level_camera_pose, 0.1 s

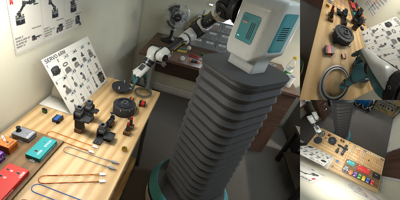R 50 692 1185, 0 100 0, -71 0 -70, 72, tips 15 -12 123, 15 106 124, 6 43 74, -10 40 66, -21 39 60. Base. Camera 758, 10 55 83, 99 -17 0
R513673546500600500429500430072t500500500i500500500m500500500r500500500l500500500 B500500500

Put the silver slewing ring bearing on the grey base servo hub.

R512674546500600500429500430069t500502501i500498501m500500501
